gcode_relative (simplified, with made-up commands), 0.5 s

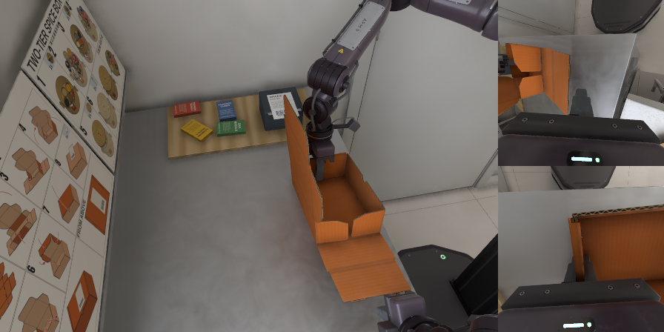R 494 -230 881, 0 23 -97, 1 97 23, 9. L 494 177 954, -1 -58 -82, 0 82 -58, 0. Base. Camera 748 373 1653, -7 -65 -75, -99 16 -5

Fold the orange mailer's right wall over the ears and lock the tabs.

T1 G91 G1 X0.5 Y-1.8 Z0.0 A2.9 B-0.2 C0.1 S0.0
T2 G91 G1 X-0.1 Y-3.8 Z-12.9 A0.0 B0.0 C0.0 S0.4
